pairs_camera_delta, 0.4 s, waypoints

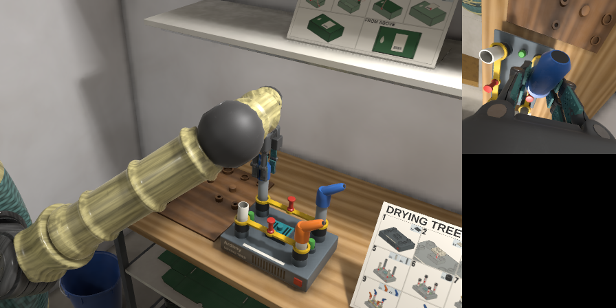R 101 49 1329, 0 85 53, 57 -44 69, 38. Camera 988, 0 -84 -54

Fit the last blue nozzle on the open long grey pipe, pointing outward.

position x=+0 y=+8 z=+5 rotation rx=+0.4 ry=+0.3 rz=+0.5 grip=-8
